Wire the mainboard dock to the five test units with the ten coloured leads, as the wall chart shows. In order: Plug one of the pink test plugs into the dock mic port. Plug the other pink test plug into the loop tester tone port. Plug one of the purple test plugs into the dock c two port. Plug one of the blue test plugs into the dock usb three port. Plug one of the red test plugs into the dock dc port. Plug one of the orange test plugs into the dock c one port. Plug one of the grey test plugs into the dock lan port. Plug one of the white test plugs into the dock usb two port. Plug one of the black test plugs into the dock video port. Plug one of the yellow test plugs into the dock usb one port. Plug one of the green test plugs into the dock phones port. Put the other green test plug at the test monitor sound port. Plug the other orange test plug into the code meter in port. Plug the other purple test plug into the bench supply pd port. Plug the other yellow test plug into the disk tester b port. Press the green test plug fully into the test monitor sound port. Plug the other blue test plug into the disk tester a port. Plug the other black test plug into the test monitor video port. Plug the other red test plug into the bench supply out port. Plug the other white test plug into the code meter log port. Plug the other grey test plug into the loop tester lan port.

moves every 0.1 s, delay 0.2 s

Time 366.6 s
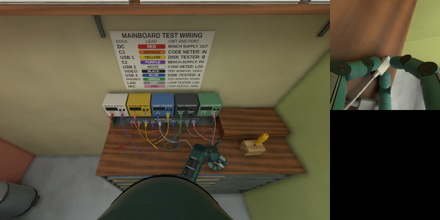C550 R586699312568568471496464407017t500483652i515508652m485509652e513648257 E500550

hold
hold
R498495503500497499500t500505498i495497498m509495496
R495483510500493498500t500509497i492495496m513493494
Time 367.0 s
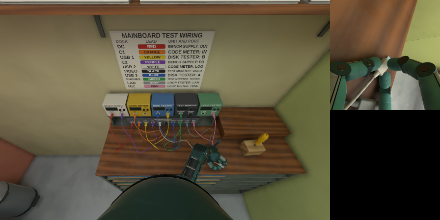C550 R586699312568568471496464407013t500484651i511506650m485508652e513648257 E500550

R489466518501487496500t500508497i494497497m511494494
R479456521501483496500t500504498i501501500m506496497
R468452518501482496500t500504498i504502502
R460451514501482496500t500505498i503502502m507496497
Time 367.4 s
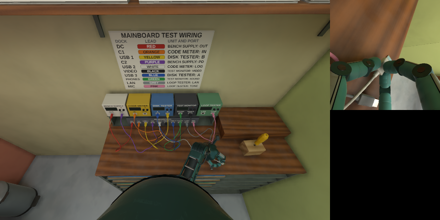C550 R583692316572566478504464407007t500484652i504502647m486508652e510649255 E500550

R456452509502481497500t500507497i499500500m508495496
R454454507502481498500t500508497i497498499m510494495
R450460505501479499500t500509496i496498498m511493494
R445469503500476500500t500509496i496497497m513493493
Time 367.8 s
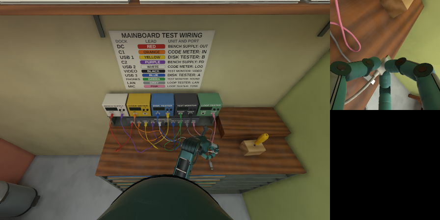C550 R571675322578562496524465409010t500484652i507504649m486508652e506650248 E500550

R439482501498473501500
R436492500495471502500
R435498500495471503500
R435500502496471504500
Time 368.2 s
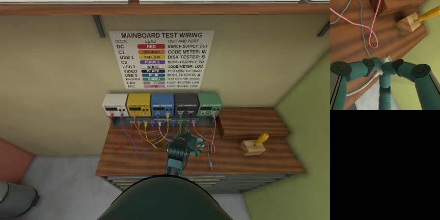C550 R546659325574562526555466424006t500484652i503502646m486508652e503650239 E500550

R435501505496471504500
R436501510497471504500
R439502520498472503500
R443503530499474502500
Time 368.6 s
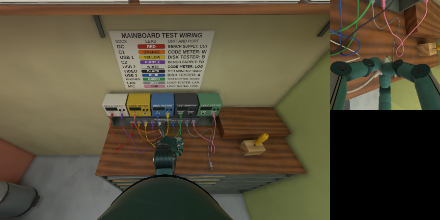C550 R519659326557566549581464454006t500484652i502501645m486508652e504649234 E500550

R449506539499476502500
R454507546499477501500
R460507552500479500500
R463506555501481500500
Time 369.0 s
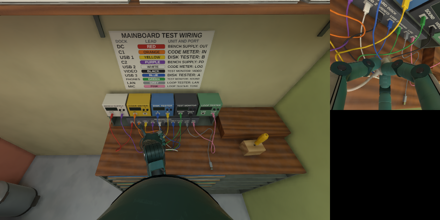C550 R498659335537568563592465484006t500484652i502501645m486508652e504650243 E500550

R465504554501480499500
R467503550500479499500
R474502540500480499500
R481502528499483499500
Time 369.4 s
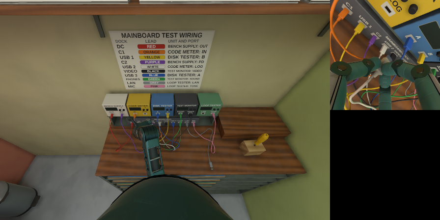C550 R479662358516568572592464513006t500484652i502501645m486508652e499648262 E500550

R490502514499489500500
Rt500506498i504502503m508495496
R500500500t500503499i507504505m505497498
Ri507504504
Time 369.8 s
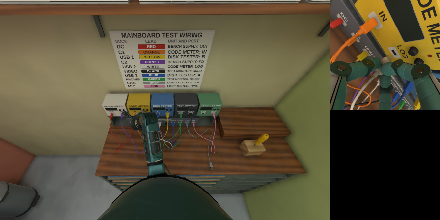C550 R470663370500568573586463535006t500484652i502501645m486508652e497643274 E500550

Rt500504498
hold
hold
hold
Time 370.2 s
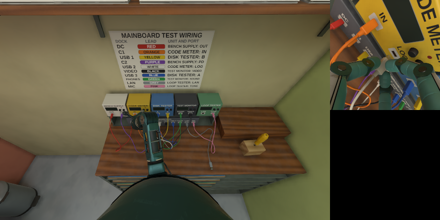C550 R470663370499568573586463535012t500483652i509505650m486508652e497643275 E500550

hold
hold
hold
hold
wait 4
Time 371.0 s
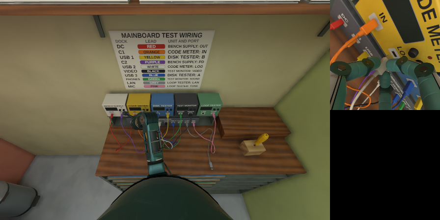C550 R470663370499568573586464535012t500483652i509505650m486508652e497643275 E500550

hold
hold
hold
hold
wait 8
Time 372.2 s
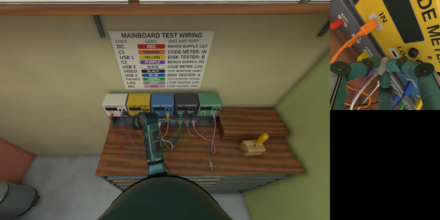C550 R470663370499568573586464535012t500483652i509505650m486508652e497643275 E500550

hold
hold
hold
hold
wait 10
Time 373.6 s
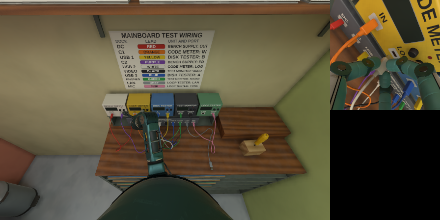C550 R470663370499568573586464535012t500483652i509505650m486508652e497643275 E500550

hold
hold
hold
hold
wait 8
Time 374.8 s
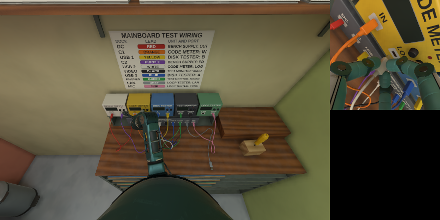C550 R470663370499568573586464535012t500483652i509505650m486508652e497643275 E500550

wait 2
Rm505496497
R500500501
R501500503500501500500
R501499506499501499500
R501499507499502499500
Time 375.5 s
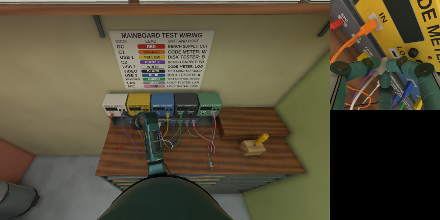C550 R470663370499568573586464535012t500483652i509505650m486508652e497643275 E500550

R501499506499501500500m505496497
Rm505496497
Rm505496497
Rt500505498i498499499m506495497
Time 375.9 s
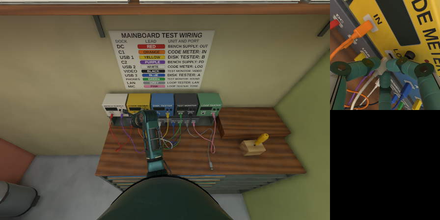C550 R470663372501569572587463534012t500483652i509505650m486508652e497642277 E500550

Ri499500500m504496498
Rt500504498m504496498
Rm504496497
Rm505495497
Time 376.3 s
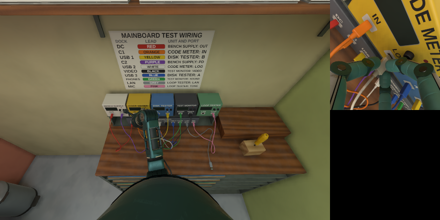C550 R470663373501569572587464534011t500483652i508505649m486508652e497642277 E500550

Rm505496497
Rm504496498
Rm504496498
Rm504496498
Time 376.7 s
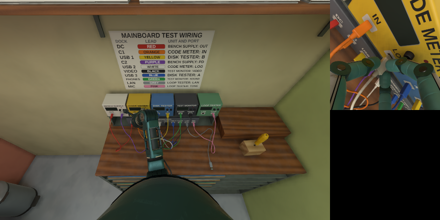C550 R470663373501569572587464534012t500483652i509505650m486508652e497642277 E500550

Rm504495498
Rm504495498
Rm505495498
Rm505495497
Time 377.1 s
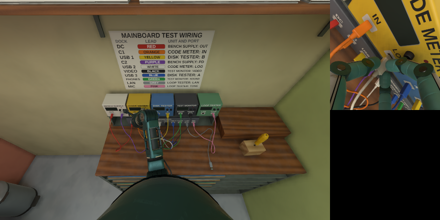C550 R470663373501569572587464534012t500483652i509505650m486508652e497642277 E500550

Rm504495497
Rm504495497
Rm504496498
Rm504495498
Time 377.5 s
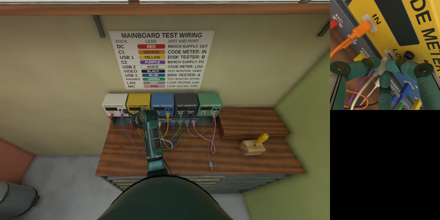C550 R470663373501569572587464534012t500483652i509505650m486508652e497642277 E500550

Rm504495498
Rm504495497
Rm504495497
Rm504495497
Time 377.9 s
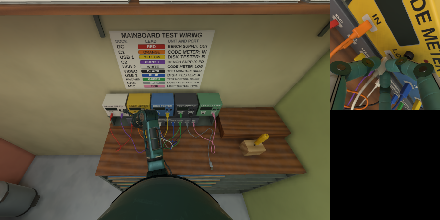C550 R470663373501569572587464534012t500483652i509505650m486508652e497642277 E500550

Rm504495498
Rm504495498
Rm504495498
Rm504495497
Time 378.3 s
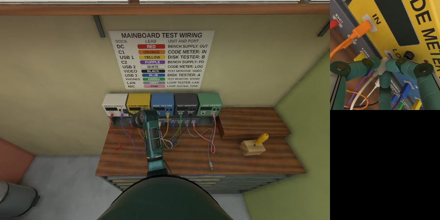C550 R470663373501569572587464534012t500483652i509505650m486508652e497642277 E500550

Rm504495497
Rm504495497
Rm504495498
Rm504495498
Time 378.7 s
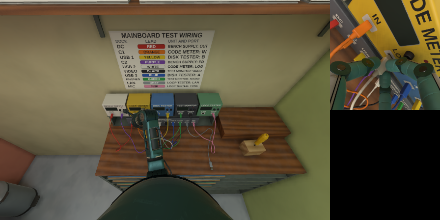C550 R470663373501569572587464534012t500483652i509505650m486508652e497642277 E500550

Rm504495498
Rm504495497
Rm504495497
Rm504495497
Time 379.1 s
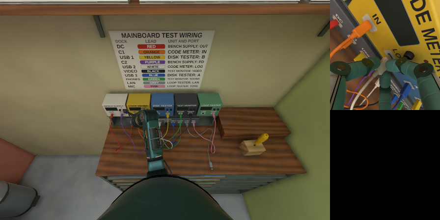C550 R470663373501569572587464534012t500483652i509505650m486508652e497642277 E500550

Rm504495498
Rm504495498
Rm503495498
Rm504495498
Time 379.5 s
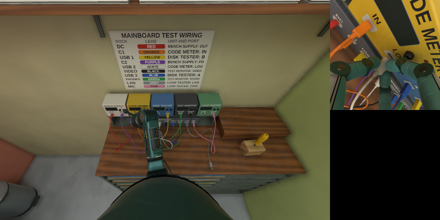C550 R470663373501569572587464534012t500483652i509505650m486508652e497642277 E500550

Rm504495498
Rm504495498
Rm504495497
Rm504495497
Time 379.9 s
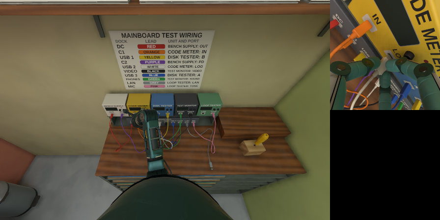C550 R470663373501569572587464534012t500483652i509505650m486508652e497642277 E500550

Rm504495497
R499499501m503495498
Rm503495498
R499500502m503495498
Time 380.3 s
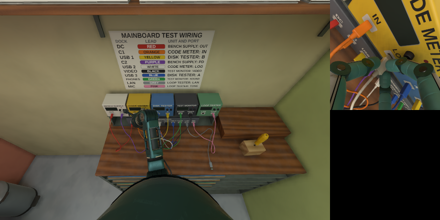C550 R470663373501569572587464534012t500483652i509505650m486508652e497642277 E500550

R500500503m503495498
R500500504t501505498m504494497
R500500505t501506497i500500499m506493496
Rt501507497i499499499m507492495
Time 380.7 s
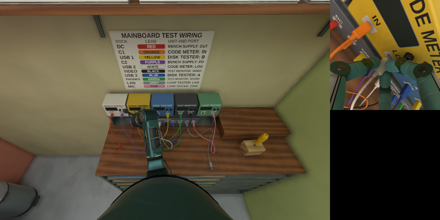C550 R470663373501569572587464534011t500483652i508504649m486508652e497642278 E500550

Rt501508497i499499499m508491495
Rt501509496m509490494
Rt500510495i498499499m511490493
Ri499499500m511489493
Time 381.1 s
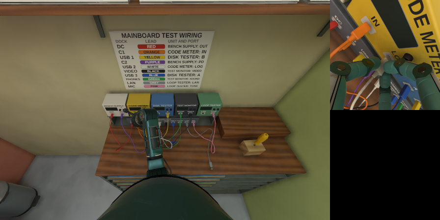C550 R470663374501569572587464534008t500483652i505503647m487508651e497642279 E500550

Ri500499500m510489493
Ri498499499m510489494
Rm510489493
Rm510489493
Rm510489493
Rm510489493
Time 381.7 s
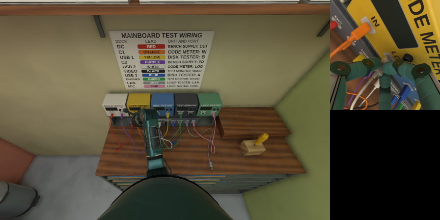C550 R470663374501569572587464534006t500484651i503502646m487508651e497642279 E500550

Rm510489493
Rm510489494
Rm510489494
Rm510489494
Rm510489493
Rm510489493
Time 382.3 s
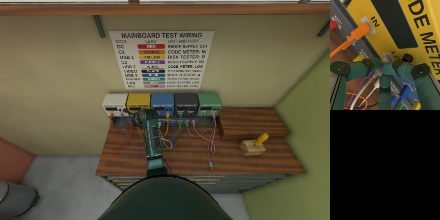C550 R470663374501569572587464534006t500484651i503502646m487508651e497642279 E500550

Rm510489493
Rm510489493
Rm510489493
Rm510489493
Rm510489494
Rm510489494
Rm510489494
Rm510489493
Rm510489493
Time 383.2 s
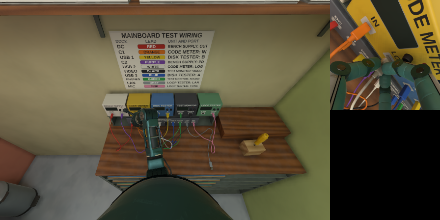C550 R470663374501569572587464534006t500484651i503502646m487508651e497642279 E500550

Rm510489493
Rm510489494
Rm510489493
Rm510489493
Rm510489493
Rm510489493
Rm510489494
Rm509489494
Rm509489494
Rm510489493
Rm510489493
Rm510489493
Rm509489494
Rm509489494
Rm509489494
Rm509489494
Rm509489494
Rt501510496m509489494
R500500502501501500500t501513494i496498497m513486491
R500500502505501500500t501516492i492495494m518484487
R500501502510500500500t501517491m518484487
R501501503512500500500t501517491m519483486
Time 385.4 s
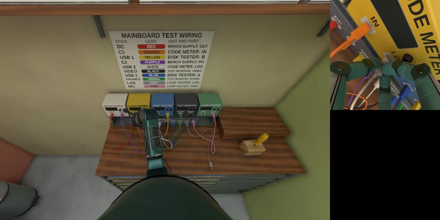C550 R470663374501569572587464534006t500484651i502501646m487508651e497642279 E500550

R501502504512500500500t501517491m519483486
R501501507511500500500i495497497m519483486
R501501509510500499500m519483486
R501501511m519483486
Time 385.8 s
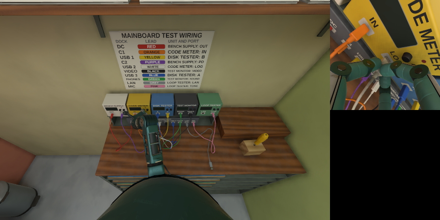C550 R470663374501559581587460529004t500485651i500500644m487508651e498644273 E500550

R501500511m519483486
R501500511i496498498m519483486
Rm519483486
Rm519482486
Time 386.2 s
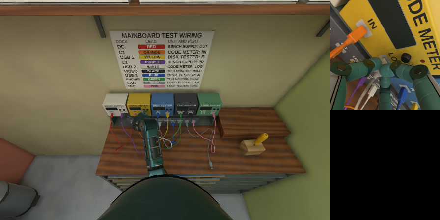C550 R470663376501552585586457525004t500485651i500500644m487508651e498645271 E500550

Rm519482486
R500500506t500515493i498499499m517483488
R501500500t500514493i500500501m515484489
R501500496t500513494i501501501m514484490
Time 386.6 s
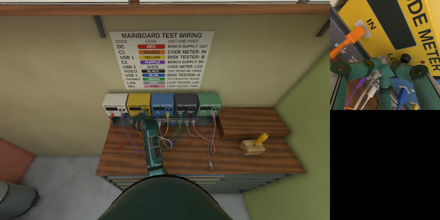C550 R470663376501552585586457526004t500485651i499500644m487508651e498645271 E500550

R500500496m513485490
Rt500510496i504503503m510487493
Rt500508497i503502502m508489495
Ri503502502m507490495
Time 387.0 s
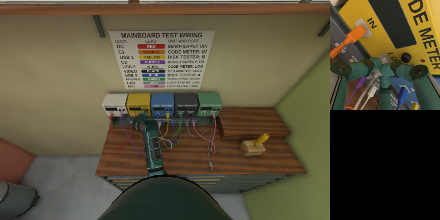C550 R470663374501552586586457525004t500484651i500500645m487508651e498646267 E500550

Rt500510495i500500499m509489493
Rt500511494i498499498m511488492
Rt500507496i499499499m507492495
R500499501t500501499i500500501m502498499
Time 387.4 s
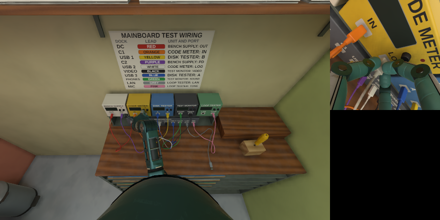C550 R470663374501551586586456525007t500484652i503502647m486508652e498646268 E500550

R500499502t500499500i502501501m499500500
R500500500t500498500i503502501m499501500
R500500498t500498500i503502501m498501500
R500501496t500498500i503502501m498501500
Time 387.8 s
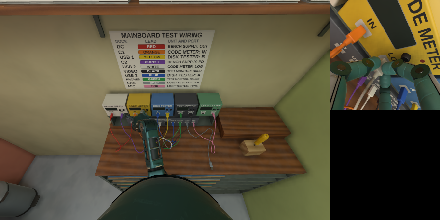C550 R470663375501552586586456525007t500483652i503502646m486508652e498646268 E500550

R500500493t500497501i503502501m497502500
R500500488t500498500
R500499486i507504502m499501500
R500500491i509505503
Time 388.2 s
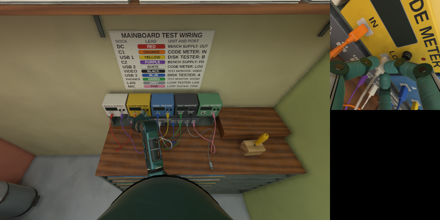C550 R470663373501552586587457525014t500480652i506504648m483510652e498646267 E500550

Ri509505504
Ri506504503
Ri504502502
hold
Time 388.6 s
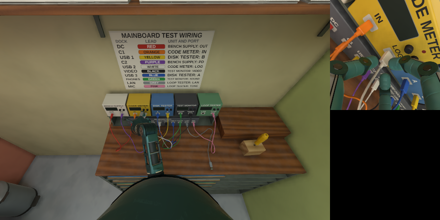C550 R470663370501552586586456525022t500479652i514508650m482511652e499647264 E500550

Rt500498500i502501500m499501500
R501494494i502501500
R501486488501499500500
R504485487503493494500
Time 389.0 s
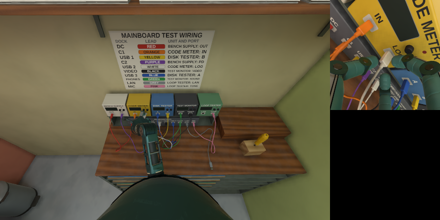C550 R470663370501552586586456525025t500479652i518510652m482511652e499647264 E500550

R509490490506486486500
R516496492508480479500
R520499491508477476500
R524499486508476475500
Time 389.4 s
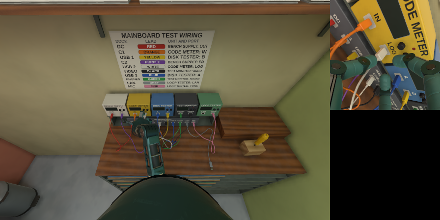C550 R472658365497548588580448531028t500477652i519511652m481511652e500648261 E500550

R528500479508477475500
R533500476508477475500
R537498478507477474500
R540497480506477474500
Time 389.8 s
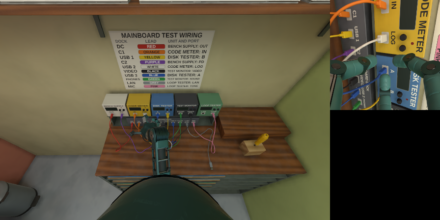C550 R481657359483540590544422544028t500477652i519511652m481511652e503649256 E500550

R540497481505477474500
R541499482504477474500
R544501484503478473500
R549502488502478473500
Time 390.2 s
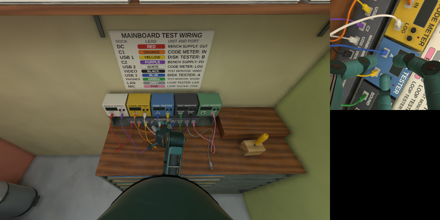C550 R496657351467541585499410543028t500477652i519511652m481511652e505649252 E500550

R554502492501478472500
R557501497499477473500
R557500501496477474500
R556498504493476475500
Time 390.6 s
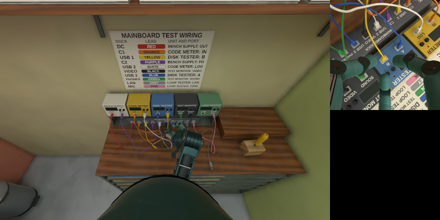C550 R516657345459552575453417532028t500477652i519511652m481511652e510649256 E500550

R554498504490476476500
R552500502486476478500
R550505499482476480500
R544513495479477484500
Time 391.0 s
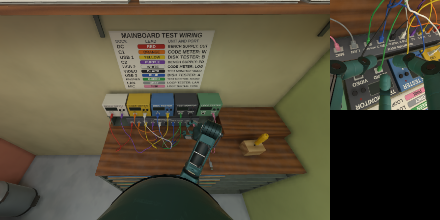C550 R538658345457572555420441515028t500477652i519511652m481511652e520644270 E500550

R540522493476478487500
R536529491475479488500
R535533491474478488500
R532534488475478488500
